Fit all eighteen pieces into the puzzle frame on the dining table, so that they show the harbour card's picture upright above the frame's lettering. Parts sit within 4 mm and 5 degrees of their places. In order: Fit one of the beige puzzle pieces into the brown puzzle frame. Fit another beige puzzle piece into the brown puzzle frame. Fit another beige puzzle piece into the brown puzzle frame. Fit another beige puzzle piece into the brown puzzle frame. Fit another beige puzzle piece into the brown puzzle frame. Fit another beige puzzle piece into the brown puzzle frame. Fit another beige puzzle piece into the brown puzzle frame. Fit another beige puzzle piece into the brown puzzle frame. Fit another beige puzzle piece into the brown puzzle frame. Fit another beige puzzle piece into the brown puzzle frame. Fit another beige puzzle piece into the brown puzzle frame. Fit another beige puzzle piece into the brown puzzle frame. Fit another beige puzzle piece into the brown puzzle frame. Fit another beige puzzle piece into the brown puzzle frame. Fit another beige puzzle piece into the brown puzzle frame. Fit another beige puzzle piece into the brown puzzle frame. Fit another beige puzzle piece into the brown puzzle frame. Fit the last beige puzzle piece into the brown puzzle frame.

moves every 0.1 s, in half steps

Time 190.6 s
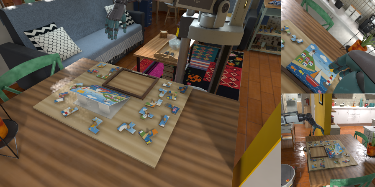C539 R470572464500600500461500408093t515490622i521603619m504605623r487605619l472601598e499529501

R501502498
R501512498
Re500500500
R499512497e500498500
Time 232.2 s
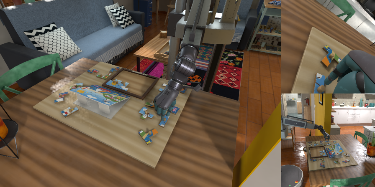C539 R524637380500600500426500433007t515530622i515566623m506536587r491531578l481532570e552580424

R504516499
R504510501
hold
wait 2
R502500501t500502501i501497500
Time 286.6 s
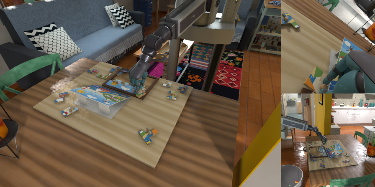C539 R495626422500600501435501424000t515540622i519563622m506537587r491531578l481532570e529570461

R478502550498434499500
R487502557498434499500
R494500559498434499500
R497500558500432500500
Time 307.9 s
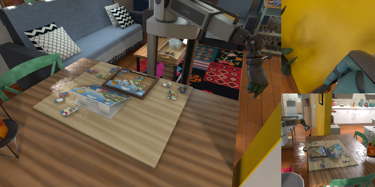C539 R627625408500600500503500400007t515529623i515566623m506536587r491531578l481532570e615571454

B499426501
B499426501
B499426501
B499427501
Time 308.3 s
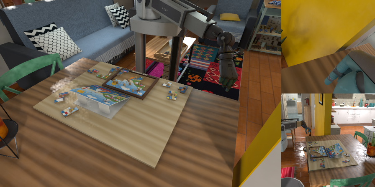C539 R603625419500600500503500400007t515529623i515566623m506536587r491531578l481532570e588571467

B499430501
B499434501
B498437501
B498443501
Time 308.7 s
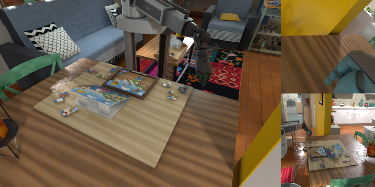C539 R575625432500600500503500400007t515529623i515566623m506536587r491531578l481532570e562571478

B498449501
B498455501
B497463501
B497470501
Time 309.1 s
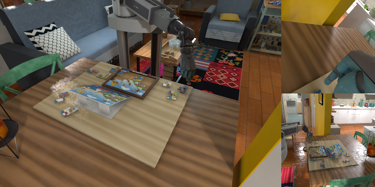C539 R559625439500600500503500400007t515529623i515566623m506536587r491531578l481532570e544571487

B498477501
B499486500
hold
hold
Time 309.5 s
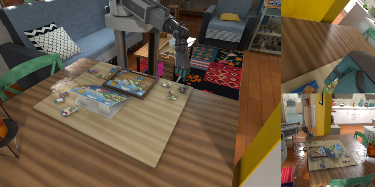C539 R554625441500600500503500400007t515529623i515566623m506536587r491531578l481532570e538570490

hold
hold
hold
hold
hold
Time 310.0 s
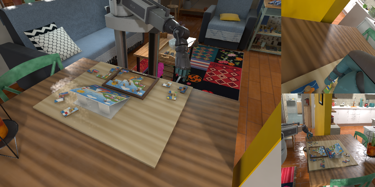C539 R554625441500600500503500400007t515529623i515566623m506536587r491531578l481532570e538570490

R509520499
R514538496
R516546495
R516544495
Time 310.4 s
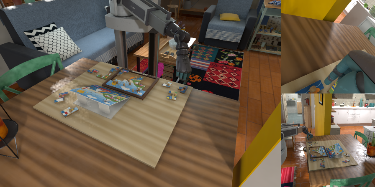C539 R556630441500600500503500400007t515529623i515566623m506536587r491531578l481532570e540575489

R514542496
R509534499498500499500
R504526499
R504520501
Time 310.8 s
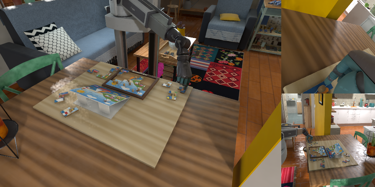C539 R558637440500600500503500400007t515529623i515566623m506536587r491531578l481532570e541581488

R502512501
hold
hold
hold
R504504501t500505500i501497500
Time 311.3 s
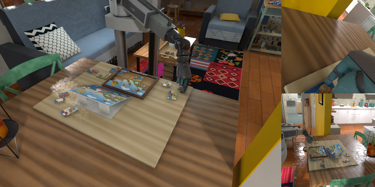C539 R558639440500600500503500400007t515529623i515566623m506536587r491531578l481532570e541582488

hold
Rt501505500
Rt501505500i501497500
Rt501506499
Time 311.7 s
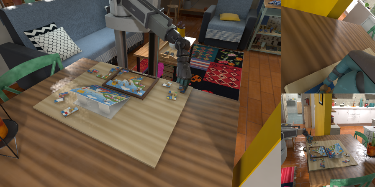C539 R558639440500600500503500400000t515536623i517562622m506536587r491531578l481532570e541583488

Rt501505499i501497500
Rt501505499i501497500
Rt501507498
hold
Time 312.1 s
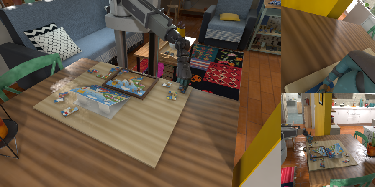C539 R558639440500600500503500400000t516538622i518562622m506536587r491531578l481532570e541583488

Rt500507498
Rt500507498
hold
R502500501
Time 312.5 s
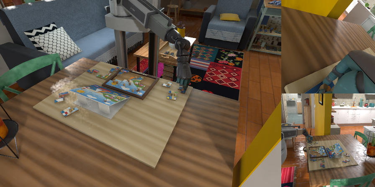C539 R558639440500600500503500400000t516539622i518562622m506536587r491531578l481532570e541582488

R502490501
R501480503
R498466506500496500500
R491456508500488500500
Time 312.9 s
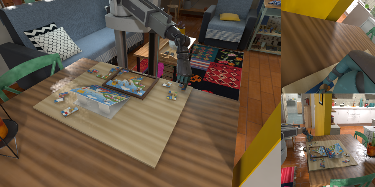C539 R557634440500600500504500400000t516539622i518562622m506536587r491531578l481532570e541579489

R477458514500476500500
R462468522500464500500
R444484531499450502500
R434498538501442503500
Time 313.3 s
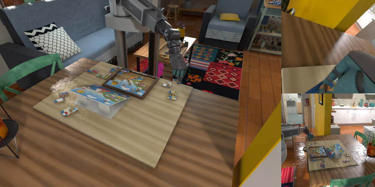C539 R548627445500600499534500406000t516539622i518562622m506536587r491531578l481532570e527572492

R427504540502436501500
R427504540502436501500
R427502538500436500500
R429502539500434500500
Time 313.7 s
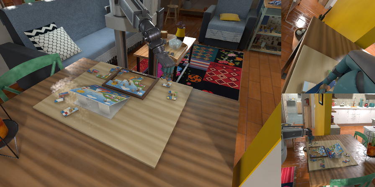C539 R532627453500600499573500431000t516539622i518562622m506536587r491531578l481532570e506571494

R427502538502434501500
R429504539502434501500
R432504537502436501500
R436504537504440501500
